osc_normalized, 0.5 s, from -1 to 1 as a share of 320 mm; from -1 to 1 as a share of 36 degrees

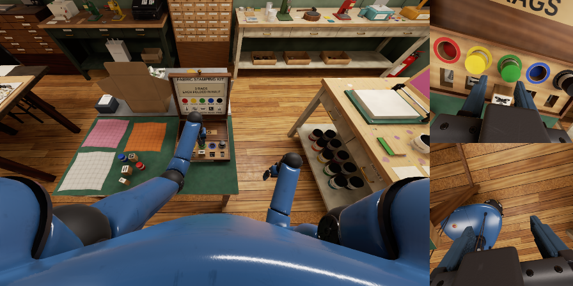R 361 -331 872, 0 0 -100, 0 -100 0, 94. L 577 98 897, 0 0 -100, 8 -100 0, 47. Base. Head 0 58. Camera 100 -1 1657, 53 0 -85, 0 -100 0

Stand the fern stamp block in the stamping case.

[0.000, 0.000, 0.000, 0.000, 0.000, 0.000, -1.00, -0.232, 0.205, 0.013, -0.006, -0.003, 0.414, 0.00, 0.000, 0.000, 0.000, 0.000, 0.000]
